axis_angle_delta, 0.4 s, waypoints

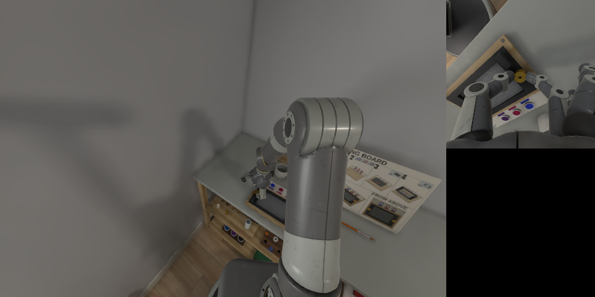R 519 40 50, 1 1 -100, 95 32 2, 21, tips 0 -24 176, 30 115 164, 0 20 178, -30 116 164. Base. Camera 23 166 808, 73 9 -68, 12 -99 0

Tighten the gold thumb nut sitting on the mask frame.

position: 0.0 -0.1 0.1; rotation: 0.00 0.00 -1.00 5.5; gripper: 0.6; thumb: 0.0 0.9 -0.3; index: 0.0 -1.3 0.9; middle: 0.0 -1.4 -0.5; ring: 0.0 -1.3 0.8
base: 0.0 0.0 0.0
